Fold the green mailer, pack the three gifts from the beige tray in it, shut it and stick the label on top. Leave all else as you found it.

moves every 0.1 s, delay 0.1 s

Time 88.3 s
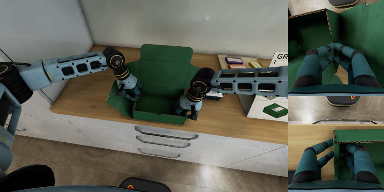C553 R541633328491600501401491513004t518489628i519509628m481509628r481489628e596541283 L485625348530595494408531523000t518503629i519494628m481490631r481502629e405563309 E510553

R502502499503500523500i500479488m500480488r500523488
R501502500502500516500t500512494i500477486m500478486r500523487
R500502500501499509500t500512494i500475485m500476485
Rt500512494i500474483m500474484r500523487
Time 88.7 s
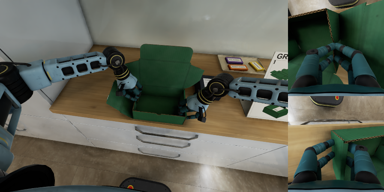C553 R541633328466594505407466513003t518491627i519510629m481511629r481491627e605547274 L484625348530595494408531523000t518503629i519494629m481490631r481502629e404563309 E510553

Ri500472482m500473483r500524487
Rt500513494i500471480m500472481r500525486
Ri500470479m500471480r500525485
Rt500514493i500469478m500470479r500526484 Lt500476483i500536472m500540468r500465470
Lt500490493i500520488m500524485r500482487
Rt500515492i500467476m500468477r500528483 Lt500508500i500497500m500501497r500506499
Lt500515502i500488503m500492500r500515502
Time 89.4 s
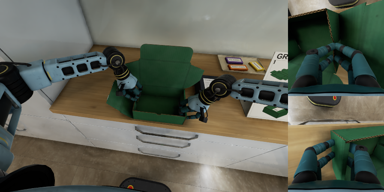C553 R541633328464593505408464512003t518491627i519511629m481511629r481491627e606548274 L484625348530595494408531523000t518503629i519494628m481490631r481503629e405563309 E510553

Rt500516492i500466474m500466475r500529482 Li500488503m500491500r500516502
Ri500465473m500465474r500530481 Lt500508502i500487504m500491501r500516503
Rt500517491i500464471m500465472r500531480 Li500491503m500496501r500506501
Rt500518490i500463470m500464471r500531479 Li500493502m500499500r500501500
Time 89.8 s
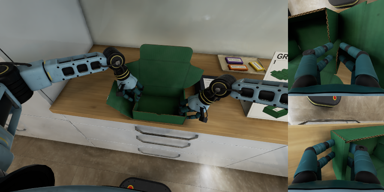C553 R541633328464593505408464512003t518492626i519510629m481511629r481491627e606548274 L485626348530595494408531524017t518517631i519484630m481482631r481518631e405564309 E510553

L501488498500500499500t500502500i500494501m500499500r500499500
L504465495500499498500
R499501499i500463469m500463470r500532479 L517450494499496492500t500500499i500501500m500501500r500499500
L537452494498491484500t500499500i500504499
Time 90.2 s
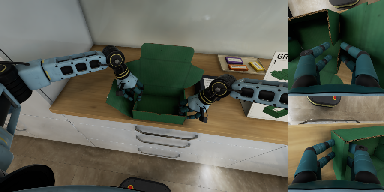C553 R541633328464593505408464512003t518492626i519510629m481510629r481492627e606548273 L485622347531595494408532523026t518519631i519477632m481481631r481519631e404562309 E510553

L554465496496487477500t500496500i500507499m500504500r500496500
L566478497496485472500t500493498i500513495m500511496r500488496
L570488499496484471500t500496500i500505500m500504500r500495500
L570496500497484473500t500497500i500504500m500503500r500497500
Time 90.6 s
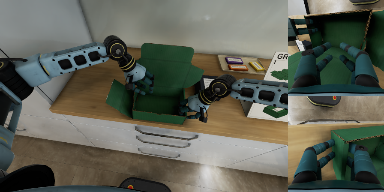C553 R541633328464593505408464512002t518492626i519510629m481511629r481492627e606548273 L502608346552585497415552510016t518515631i519483631m481485631r481515631e406562310 E510553

L568504501499485476500t500498502i500501502m500501502r500498502e527520507
L566511501501486480500t500497501i500503501m500503501r500498501
Rt500509496i500478487m500478487r500517491 L565518500502487482500t500496500i500504500m500504500r500496500
Rt500501500i500501500m500501500r500500499 L565523498502489483500t500494500i500505500m500505500r500495500
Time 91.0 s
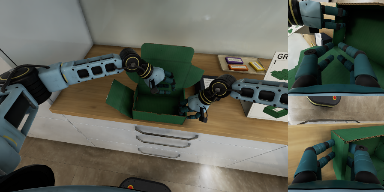C553 R541633328464593505408464512002t518492626i519510629m481511629r481492627e606548273 L526608347574567506433574495008t518512631i519487631m481488631r481511631e415569312 E510553

Rt500499500r500499500 L553524497502492485500t500494500i500505500m500505500r500495500
L532520497t500495500i500505500m500504500r500495500
L513516499t500497499i500503499m500503499r500497499
Ri500497499m500497499 L502513499t500489495i500517492m500516492r500483492
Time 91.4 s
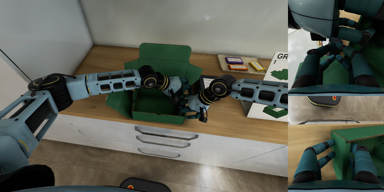C553 R541633328463593505408463512007t518491627i519514630m481514630r481491627e606548273 L545616346583554515447584490000t518506632i519492631m481493631r481507632e427577313 E510553

Rt500501500r500501500 L500512499t500493497i500509496m500509496r500491496
Ri500496499m500496499 L499514499t500497499i500506498m500505498r500494498
Ri500496499m500496499 L500514499t500499499i500506497r500496498
Ri500495499m500496499 Lt500489494i500524487m500522488r500480488
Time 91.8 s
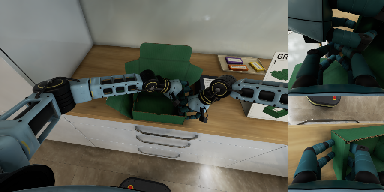C553 R541633328464593505408463512007t518490627i519513630m481513630r481490627e607548274 L546619347584553516448585491000t518501630i519490632m481493631r481504631e429579312 E510553

Ri500495498m500495498r500502500 L500512500t500481487i500539473m500537474r500468475
Lt500476481i500547460m500545461r500461464
Ri500495498m500495498
Rt500502500 L501509500
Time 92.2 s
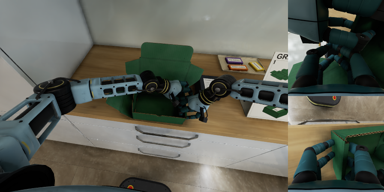C553 R541633329464593505408463512006t518490627i519512630m481513630r481490627e607549274 L546620347583553515448585490000t518497627i519489632m481492632r481501629e429580313 E510553

Rt500502499i500494497m500494497r500503499 Lt500479484r500464466
Rt500503499
hold
L500511500
